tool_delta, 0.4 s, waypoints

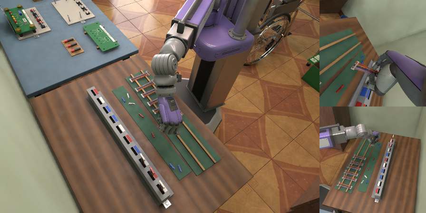R 63 668 376, -31 93 -22, 59 1 -81, 0, tips 18 33 104, 19 61 104, 7 34 82, -8 30 73, -18 32 66. Base. Camera 1593, 6 81 58, 100 -7 0

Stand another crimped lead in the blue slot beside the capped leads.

R425484522498447496500t500501499i500498499m500500500r500500500l501500500 B500500500
